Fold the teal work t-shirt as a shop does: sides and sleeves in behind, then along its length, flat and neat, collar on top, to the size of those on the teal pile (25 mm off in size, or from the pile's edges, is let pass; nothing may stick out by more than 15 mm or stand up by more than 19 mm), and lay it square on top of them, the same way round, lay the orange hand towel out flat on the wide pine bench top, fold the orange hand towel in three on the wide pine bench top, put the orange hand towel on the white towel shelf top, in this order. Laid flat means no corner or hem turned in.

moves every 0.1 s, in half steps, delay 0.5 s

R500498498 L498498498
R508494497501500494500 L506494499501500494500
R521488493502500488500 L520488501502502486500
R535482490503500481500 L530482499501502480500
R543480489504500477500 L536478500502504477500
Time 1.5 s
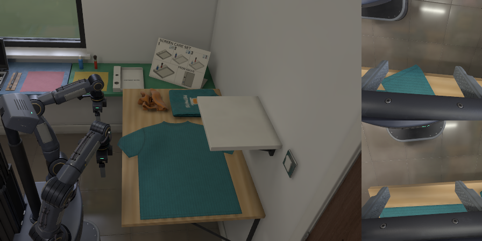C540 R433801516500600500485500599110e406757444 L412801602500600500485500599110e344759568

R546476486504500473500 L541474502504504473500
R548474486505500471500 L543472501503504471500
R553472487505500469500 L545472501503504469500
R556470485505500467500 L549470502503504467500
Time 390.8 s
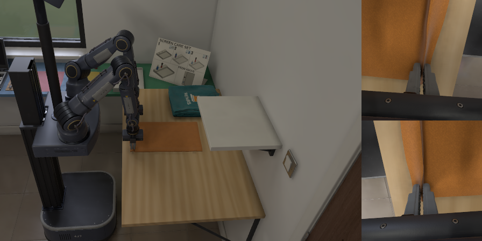C540 R459839588499600505599500512004e446702581 L455839640501600494401500487004e440702647

R490442500 L492442499
R496448499 L496448499
R500454498 L500454500
R502462500 L500460500
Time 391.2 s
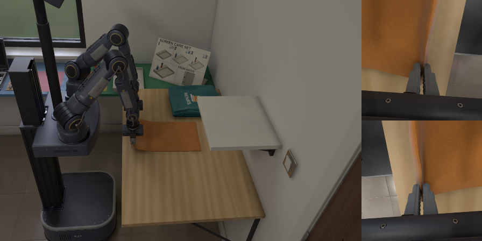C540 R459830588499600505599500512004e440696580 L454830640501600494401500487004e433696646

R502470502 L502468500
R502474502 L502476500
L500486500
R500494500
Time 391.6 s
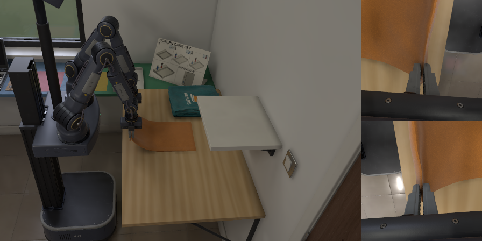C540 R458816588500600505599500512004e425685577 L453816639501600494401500487004e419685647

hold
hold
R498500498
hold
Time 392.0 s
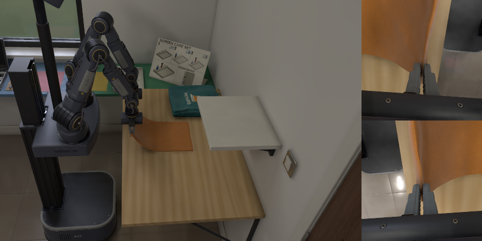C540 R458810588499600505599500513004e421683576 L453810639501600494401500487004e415683647

hold
R490488500 L490488500
R482476499 L481476497
R479470497 L479470497
R483472497 L483470497
R489474498 L488472498
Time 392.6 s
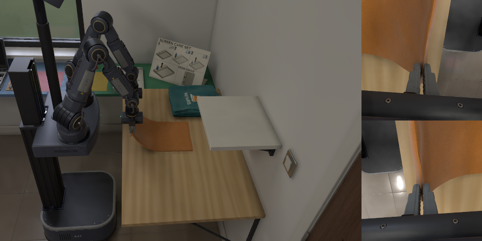C540 R459810588499600505599500512004e421683576 L453810639501600494401500487004e415683647

R492476499 L492476499
R494480499 L494482499
R498486498 L498486498
R508492501 L508492501
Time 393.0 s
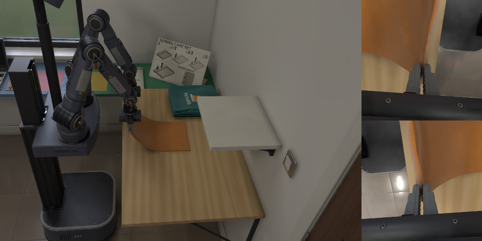C540 R455805588500600505599500512004e415680573 L450805639501600494401501487004e408679649

R519496503 L519498503
R529500505 L531500505
R539502506 L541500503
R541508503 L541508503
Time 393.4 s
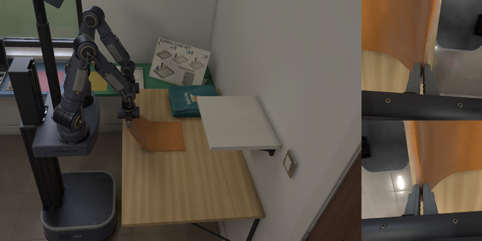C540 R454801588499600505599500512004e411678571 L449801639501600494401500487004e404678650

R539518504 L539516506
R537532506 L539532506
R537544504 L537546504
R533552503 L533554505
